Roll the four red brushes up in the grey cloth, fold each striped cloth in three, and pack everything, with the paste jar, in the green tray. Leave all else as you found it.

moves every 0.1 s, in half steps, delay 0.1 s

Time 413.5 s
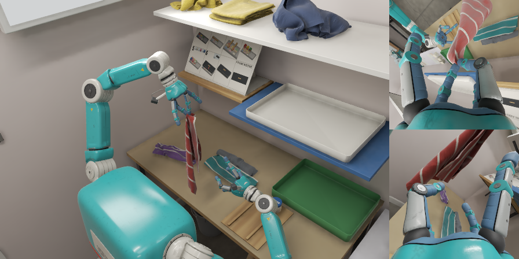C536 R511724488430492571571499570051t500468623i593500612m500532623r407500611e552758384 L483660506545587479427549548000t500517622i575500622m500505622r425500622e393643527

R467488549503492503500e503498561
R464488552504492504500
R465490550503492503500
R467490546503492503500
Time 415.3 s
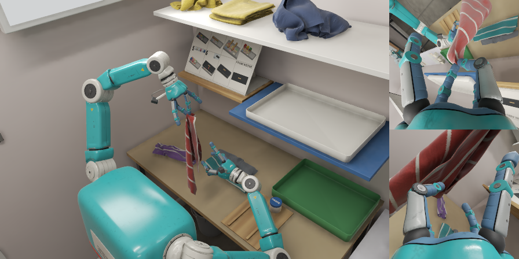C536 R498720506424486563564499577051t500468623i593500612m500532623r407500611e549758409 L483660506545587479427549548000t500517622i575500622m500505622r425500622e393643527

R487496515
R488496517
R490498518
R490500518
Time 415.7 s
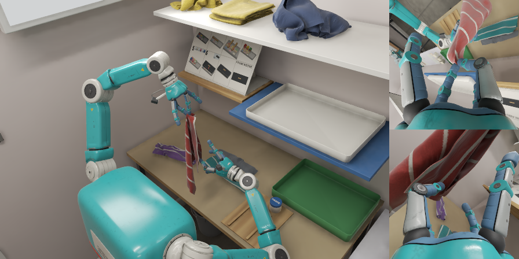C536 R495720510424486563564499577051t500468623i593500612m500532623r407500611e548758413 L483660506545587479427549548000t500517622i575500622m500505622r425500622e393643527

R491500520
R494502520
R495504518500502500500
R497506517500504500500
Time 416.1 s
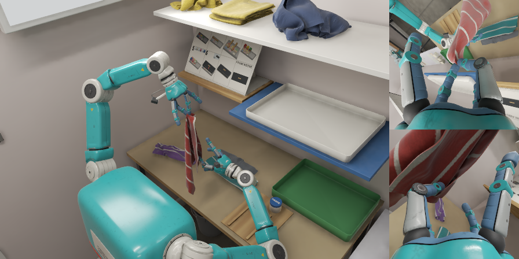C536 R494721515424486563564499577051t500468623i593500612m500532623r407500611e546758416 L483660506545587479427549548000t500517622i575500622m500505622r425500622e393643527

R501506516500506500500
R505506511499510499500
R510502507499514499500
R510500502499512499500
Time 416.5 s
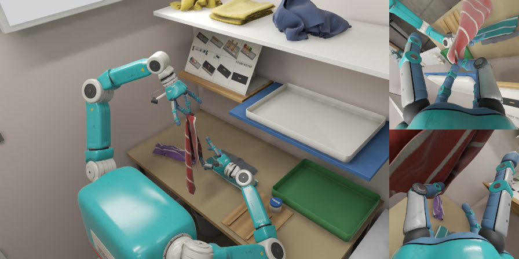C536 R495723518428487568569499573051t500468623i593500612m500532623r407500611e547757416 L483660506545587479427549548000t500517622i575500622m500505622r425500622e393643527

R507498499499508499500
hold
R499498499500502500500
hold
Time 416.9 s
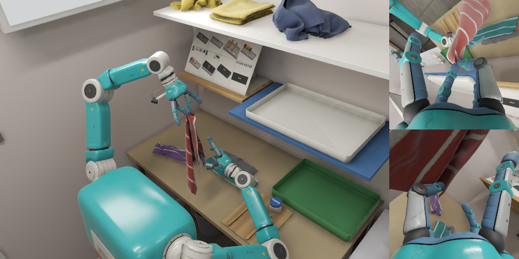C536 R496723518431488572572499569051t500468623i593500612m500532623r407500611e548756415 L483660506545587479427549548000t500517622i575500622m500505622r425500622e393643527

hold
hold
hold
hold
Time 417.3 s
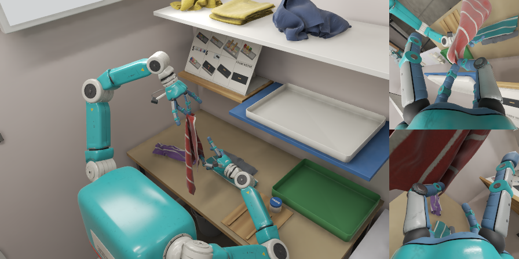C536 R496723518432488572572499569051t500468623i593500612m500532623r407500611e548756415 L483660506545587479427549548000t500517622i575500622m500505622r425500622e393643527

hold
hold
hold
hold
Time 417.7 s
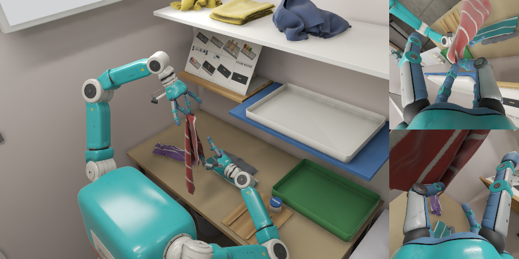C536 R496723518432488572572499569051t500468623i593500612m500532623r407500611e548756415 L483660506545587479427549548000t500517622i575500622m500505622r425500622e393643527

hold
hold
hold
hold
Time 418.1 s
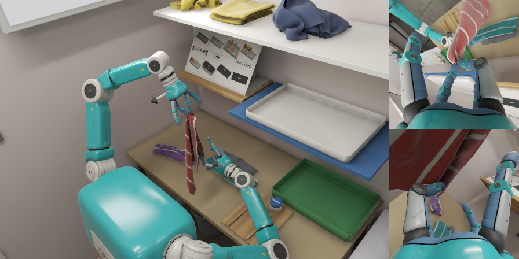C536 R496723518432488572572499569051t500468623i593500612m500532623r407500611e548756415 L483660506545587479427549548000t500517622i575500622m500505622r425500622e393643527

hold
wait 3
Rr497500497
R497496497500502500500t500504500m500496500
R496496496499504499500
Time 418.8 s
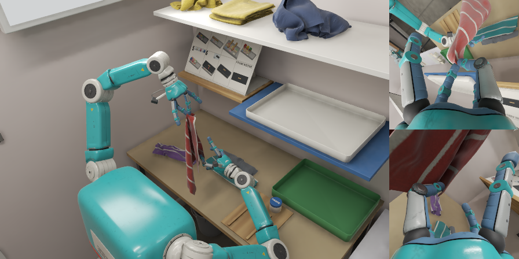C536 R496723518432488572573499569050t500468623i593500612m500532623r407500611e548756414 L483660506545587479427549548000t500517622i575500622m500505622r425500622e393643527

R494498494499504499500t500504500m500496500
R494498494499504499500t500504500m500496500
R494496494499504499500t500504500m500496500
R494496494499504499500t500504500m500496500
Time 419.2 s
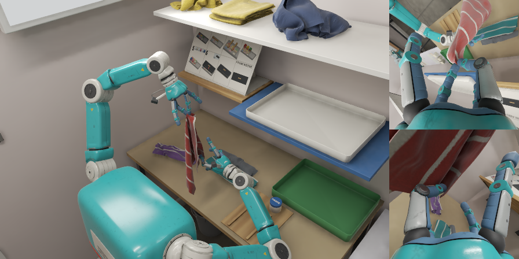C536 R495723517434489574575499567040t500474623i593500612m500527623r407500611e551753413 L483660506545587479427549548000t500517622i575500622m500505622r425500622e393643527

R494498494499504499500t500504500m500496500e513482490
R494498494500504500500t500504500m500496500e511480492
R494496494500504500500t500504500m500496500e511480492
R493496493499504499500t500504500m500496500e511480495
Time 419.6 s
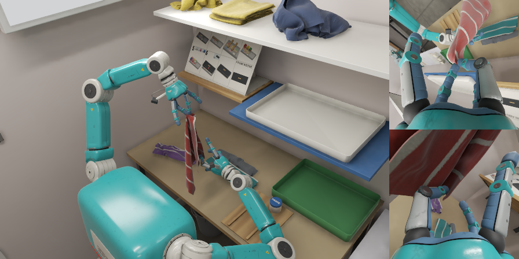C536 R495723517436490576577499564031t500479623i593500612m500523623r407500611e553749411 L483660506545587479427549548000t500517622i575500622m500505622r425500622e393643527

R494498494499504499500t500504500m500496500e513478493
R493496496499504499500t500504500m500495500e513472496
R493498496499504499500t500504500m500495500e513468496
R493498496499504499500t500504500m500495500e514464497
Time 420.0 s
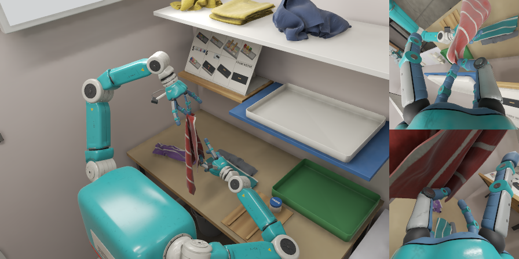C536 R493723516439491578579499562021t500483623i593500611m500518623r407500611e556743410 L483660506545587479427549548000t500517622i575500622m500505622r425500622e393643527

R493498496499504499500t500504500m500495500e516456496
R493496496499504499500t500504500m500495500
R493496496499504499500t500504500m500495500
Rt500504500m500495500
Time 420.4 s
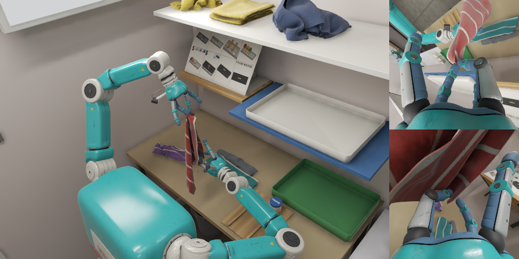C536 R492723515441492580581499559011t500488623i593500611m500512623r407500611e560731410 L483660506545587479427549548000t500517622i575500622m500505622r425500622e393643527

R500498497500502500500t500504500m500495500
Rt500504501m500495500
R499496499t500504500m500494499
Rt500505500m500493501
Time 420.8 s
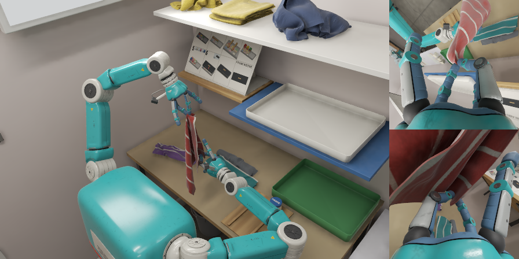C536 R492723515442492581581499558001t500493623i593500611m500507624r407500611e560728409 L483660506545587479427549548000t500517622i575500622m500505622r425500622e393643527

Rt500506500m500493502
Rt500507499m500492500
Rt500506497m500490496
Rt500513492i501500499m500477489r499500499
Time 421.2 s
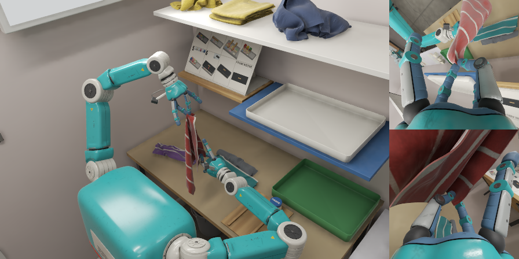C536 R492723515442493581581499558000t500495626i593500611m500507628r407500611e560728409 L483660506545587479427549548000t500517622i575500622m500505622r425500622e393643527

Rt500519487i499500501m500468481r501500501
Rt500521485i496500503m500465477r504500503
Rt500521486i495500504r505500504
Ri495500504m500468478r505500503
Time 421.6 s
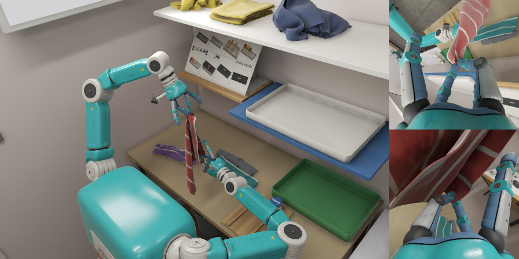C536 R492723515442493581581499558000t500495625i590500614m500503626r410500614e560728409 L483660506545587479427549548000t500517622i575500622m500505622r425500622e393643527

Ri495500503r505500503
Ri497500502r504500503
Ri498500501r506500503
Ri496500502r505500503
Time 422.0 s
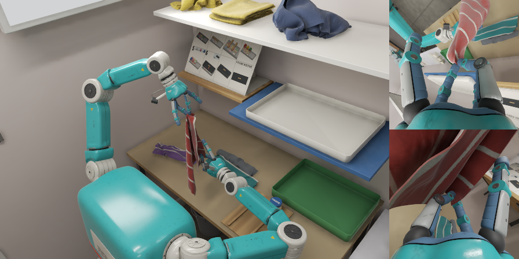C536 R492723515442493581581499558000t500495625i585500617m500503627r415500617e560728409 L483660506545587479427549548000t500517622i575500622m500505622r425500622e393643527

Rr502500501
Ri496500502r503500501
Ri496500502
Ri496500502r503500501
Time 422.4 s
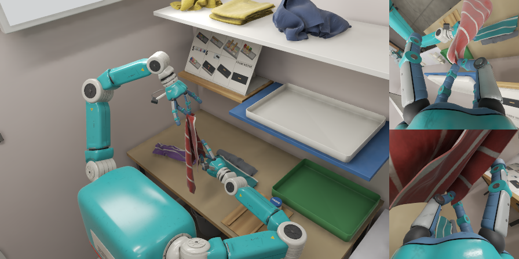C536 R492723515442493581581499558000t500495625i581500619m500503627r421500620e560728409 L483660506545587479427549548000t500517622i575500622m500505622r425500622e393643527

Ri496500502r503500501
Rr503500501
Ri497500501
hold
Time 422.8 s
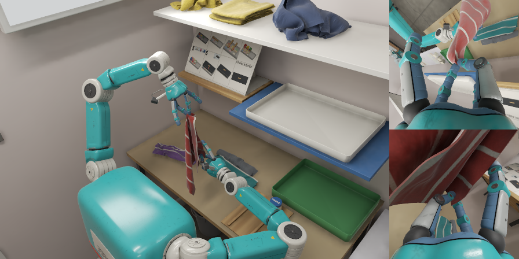C536 R492723515442493581581499558000t500495625i577500621m500503627r424500621e560728409 L483660506545587479427549548000t500517622i575500622m500505622r425500622e393643527

hold
hold
hold
hold
